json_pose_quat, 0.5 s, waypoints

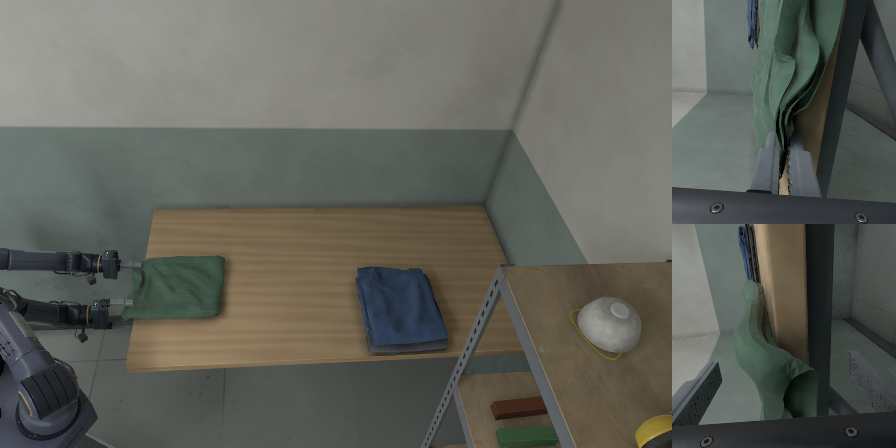R 482 -51 -3, 58 -80 -13, -8 10 -99, 110. L 656 52 11, 50 -86 -15, -8 13 -99, 6. Base. Camera -326 -1058 1603, 67 25 -70, 41 -91 8
{"right": {"position": [0.482, -0.051, -0.003], "rotation": [0.205, -0.232, 0.714, -0.628], "gripper": 0.110}, "left": {"position": [0.656, 0.052, 0.011], "rotation": [0.168, -0.199, 0.731, -0.630], "gripper": 0.006}, "base": [0.000, 0.000, 0.000]}

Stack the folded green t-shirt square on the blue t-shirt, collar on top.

{"right": {"position": [0.484, -0.052, 0.006], "rotation": [0.207, -0.230, 0.702, -0.642], "gripper": 0.030}, "left": {"rotation": [0.168, -0.199, 0.732, -0.630]}}
